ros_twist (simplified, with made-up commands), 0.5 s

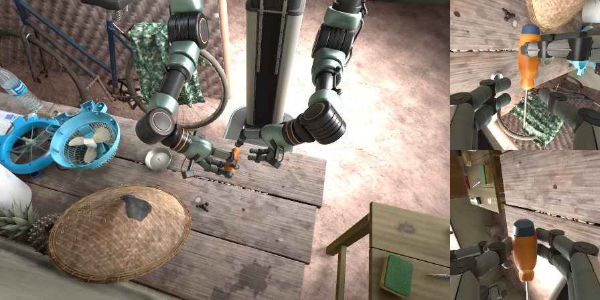R 538 4 863, -11 70 -71, 1 -71 -70, 23, tips 0 -20 145, 12 19 146, -12 19 146. L 484 39 887, 0 -70 -71, 0 -71 70, 35, tips 0 27 145, 12 -26 146, -12 -26 146. Camera 856 131 1497, -49 -21 -85, -28 96 -7

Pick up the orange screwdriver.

right_twist: {linear: {x: 0.002, y: 0.001, z: -0.001}, angular: {x: 0.00, y: 0.01, z: -0.01}}
right_gripper: {position: 0.008}
right_thumb: {thumb_x: 0.000, thumb_y: 0.000, thumb_z: 0.000}
right_index: {index_x: 0.000, index_y: 0.000, index_z: 0.000}
right_middle: {middle_x: 0.000, middle_y: 0.000, middle_z: 0.000}
left_twist: {linear: {x: 0.000, y: -0.041, z: -0.041}, angular: {x: -0.02, y: 0.01, z: 0.00}}
left_gripper: {position: 0.036}
left_thumb: {thumb_x: 0.000, thumb_y: 0.000, thumb_z: 0.000}
left_index: {index_x: 0.000, index_y: 0.000, index_z: 0.000}
left_middle: {middle_x: 0.000, middle_y: 0.000, middle_z: 0.000}
